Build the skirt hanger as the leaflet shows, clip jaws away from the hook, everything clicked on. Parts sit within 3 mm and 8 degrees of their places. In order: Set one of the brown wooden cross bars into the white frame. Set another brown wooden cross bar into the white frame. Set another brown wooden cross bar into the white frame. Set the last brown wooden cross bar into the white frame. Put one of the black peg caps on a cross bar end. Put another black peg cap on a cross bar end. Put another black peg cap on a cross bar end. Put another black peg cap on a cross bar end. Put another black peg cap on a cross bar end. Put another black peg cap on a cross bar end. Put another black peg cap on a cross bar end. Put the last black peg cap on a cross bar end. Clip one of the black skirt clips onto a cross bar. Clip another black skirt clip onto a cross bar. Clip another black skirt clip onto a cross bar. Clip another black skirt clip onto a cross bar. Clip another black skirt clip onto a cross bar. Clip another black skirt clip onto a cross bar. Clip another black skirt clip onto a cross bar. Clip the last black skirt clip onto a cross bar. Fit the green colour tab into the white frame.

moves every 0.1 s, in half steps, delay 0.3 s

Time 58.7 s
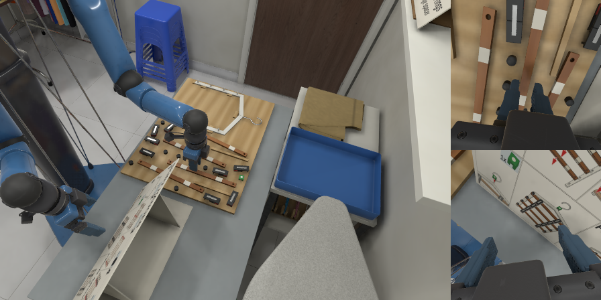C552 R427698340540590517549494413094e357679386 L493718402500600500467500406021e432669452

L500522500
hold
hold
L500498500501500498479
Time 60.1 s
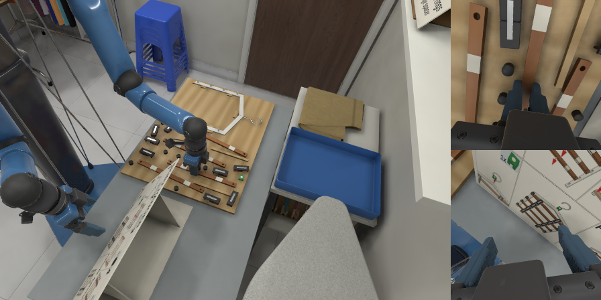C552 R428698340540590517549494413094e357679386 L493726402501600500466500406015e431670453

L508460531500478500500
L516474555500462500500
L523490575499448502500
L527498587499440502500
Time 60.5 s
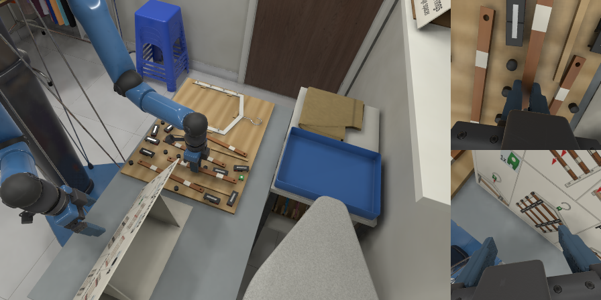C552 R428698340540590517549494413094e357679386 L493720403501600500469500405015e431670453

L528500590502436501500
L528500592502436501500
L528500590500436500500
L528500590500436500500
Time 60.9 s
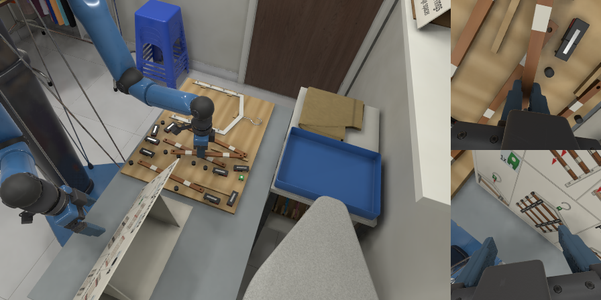C552 R427698340540590517550494413094e357679386 L498717418500600499505499400015e431672460

L528500592502438501500
L528500592502438501500
L526500589503438499500
L526498585503440499500
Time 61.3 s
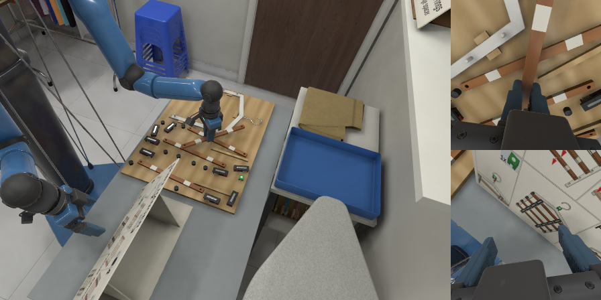C552 R427698340540590517549494413094e357679386 L505717441500600499557499418015e431673469

L523498575500446500500
L518500554500462500500
L511500534501476498500
L505498515
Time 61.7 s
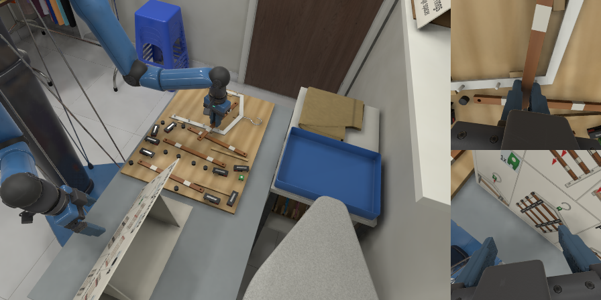C552 R428698341540590517550494413094e357679386 L511717460500600500588500453015e434673474

L500498504
hold
hold
L509500510
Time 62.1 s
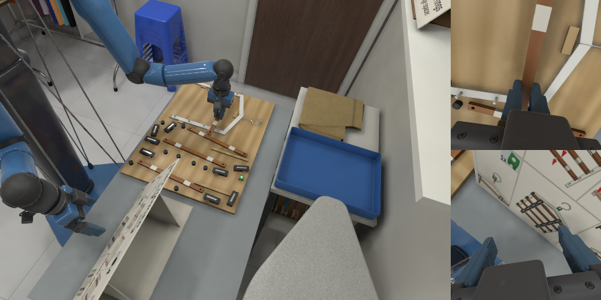C552 R428698341540590517549494413094e357679386 L513717466500600500594500467015e434673475

L519500522
L532500540501498503500
L539504549
L531508537500500500500
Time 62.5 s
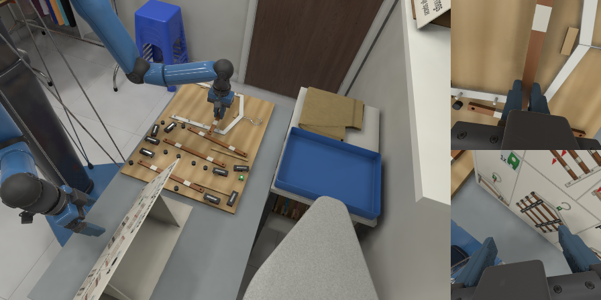C552 R427698340540590517549494413094e357679386 L513717467500600500594500467015e435672476

L516512521
L505508508
L499504502
L498504499
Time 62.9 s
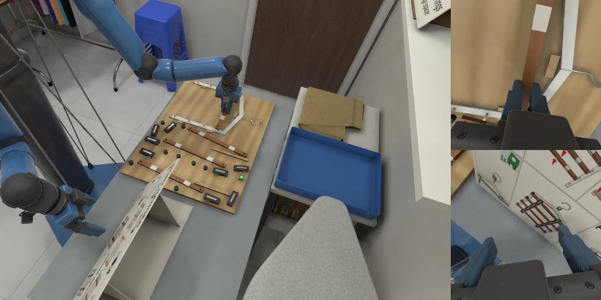C552 R428698341540590517550494413094e357679386 L521718476499600500595501467015e442669478

L501508498
L500510500
L500510500
L500506500
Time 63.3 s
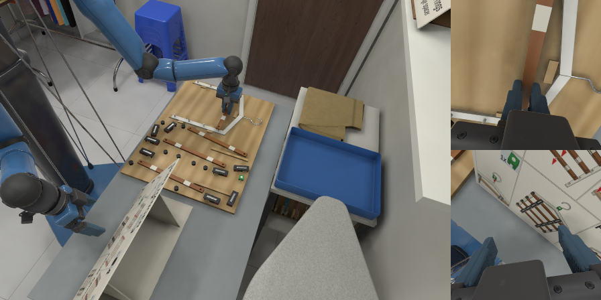C552 R427698340540590517549494413094e357679386 L521720477499600500595501467015e442669478

hold
hold
L500506500
L500514500
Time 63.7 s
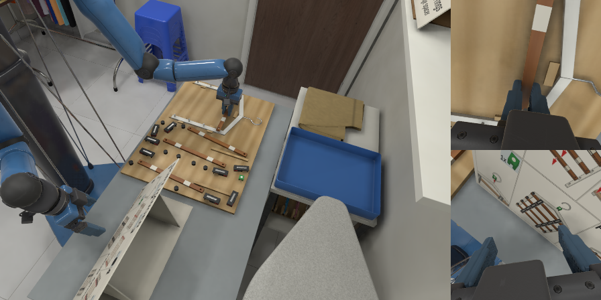C552 R428698341540590517550494413094e357679386 L521722477499600500595501467015e442669478

L500514500
L500508500500500500511
L498504499
hold
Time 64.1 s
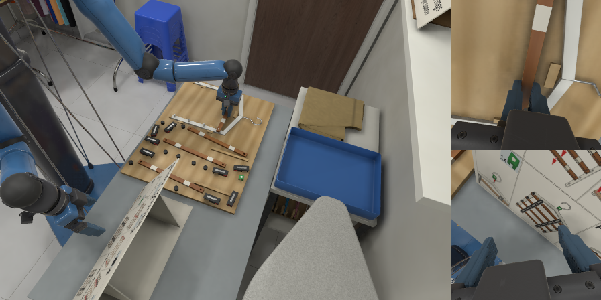C552 R428698340540590517549494413094e357679386 L521724477499600500595501467015e442669478

hold
hold
hold
L500484500
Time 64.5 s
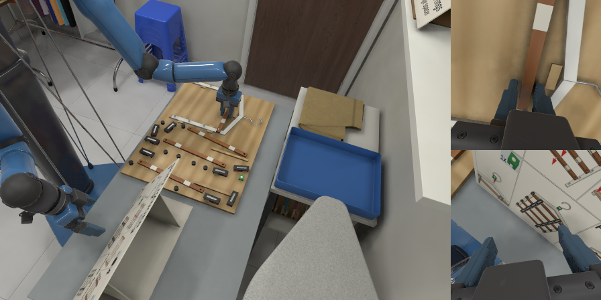C552 R428698340540590517549494413094e357679386 L521725477499600500595501467026e442669478

L499468497500502500500
L497458490500514500500
L493458478500530500500
L491474462500550500500
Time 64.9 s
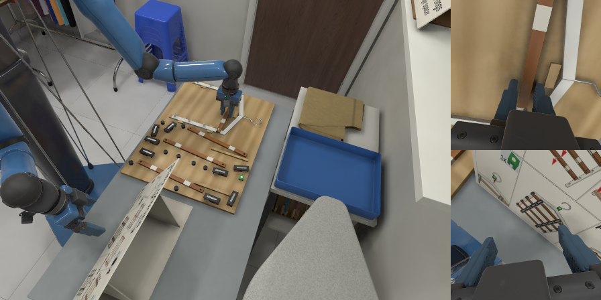C552 R428698341540590517549494413094e357679386 L521722477499600500594501467026e442669478

L485492448500568500500
L484502441500578500500
L485504439499582502500
L485502439499582502500
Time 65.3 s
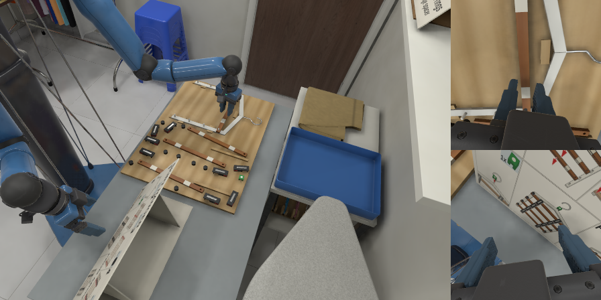C552 R427698341540590517549494413094e357679386 L520715470500600500581500441026e441669477

L483502438500582500500
L483504438500582500500
L485502439497580501500
L486502441497576501500
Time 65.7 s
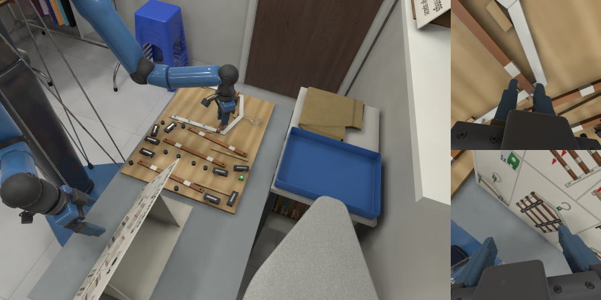C552 R428698340540590517549494413094e357679386 L515716455500600501523501403026e438670471

L487502448500568500500
L490502464500550500500
L493500478500530500500
L495500490500514500500
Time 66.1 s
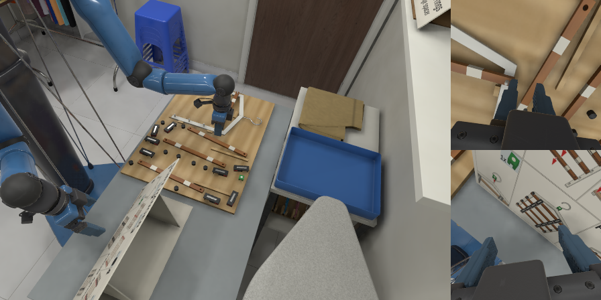C552 R427698340540590517549494413094e357679386 L513717444499600500472500404026e438670468

L499500497
hold
hold
L502516501498500499500
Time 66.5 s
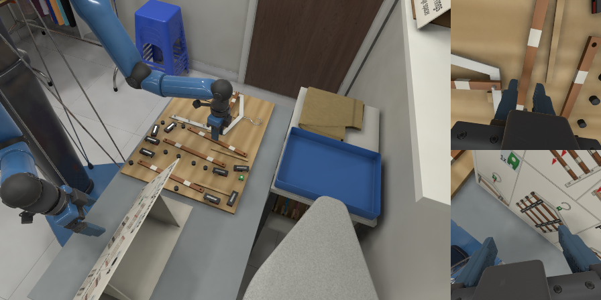C552 R427698340540590517549494413094e357679386 L511717439500600501453500412026e437670466

L502534501
L499542502
L499536502
L500522500
hold
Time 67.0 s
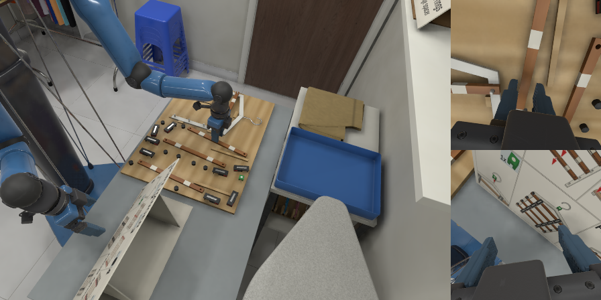C552 R427698340540590517549494413094e357679386 L512721439500600500453500412026e437671466

hold
L498498499500500500474
hold
hold
